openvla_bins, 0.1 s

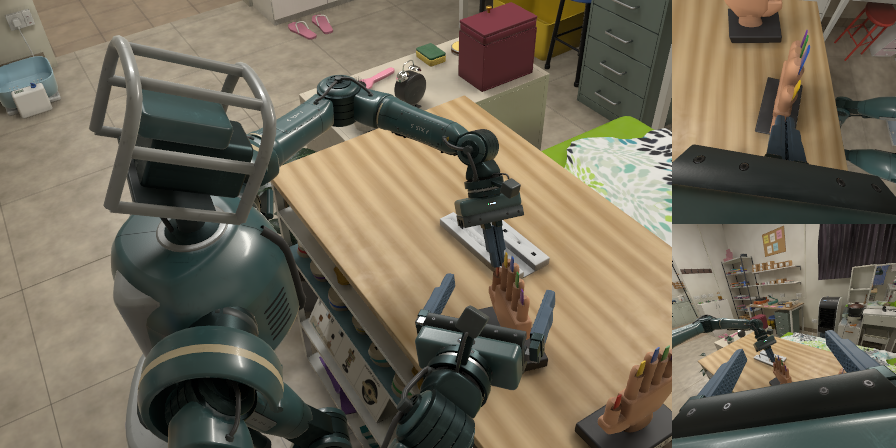R 190 83 843, 44 -57 69, 88 13 -46, 110. L 295 65 1298, 20 97 10, -97 21 -8, 1. Base. Camera 1878, -10 -74 -66

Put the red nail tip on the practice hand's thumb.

128 128 128 128 128 128 255 128 128 128 128 128 128 0 128 128 128
